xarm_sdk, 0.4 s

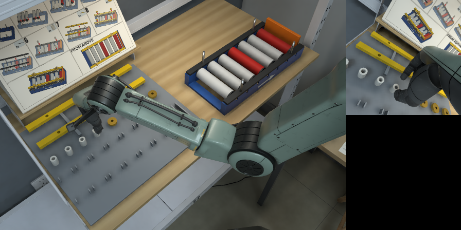R 400 546 68, 0 0 -100, 87 49 0, 16, tips 19 31 149, 21 80 150, 8 52 90, -13 48 79. Base. Camera -195 378 855, 60 -7 -80, -12 -99 -1
arm.set_servo_cartesian([399.7, 545.7, 67.8, 180.0, -0.1, 119.1])
arm.set_gripper_position(115)
arm.move_thumb(19.2, 31.4, 148.6)
arm.move_index(20.7, 80.1, 150.2)
arm.move_middle(7.9, 52.2, 89.5)
arm.move_ring(-13.3, 48.4, 79.4)
base.move(0.0, 0.0, 0.0)

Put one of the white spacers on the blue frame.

arm.set_servo_cartesian([400.5, 545.8, 41.4, 180.0, -0.1, 119.1])
arm.move_thumb(19.4, 31.4, 148.6)
arm.move_index(20.5, 79.6, 150.1)
arm.move_middle(7.4, 52.5, 88.9)
arm.move_ring(-13.3, 48.6, 79.1)
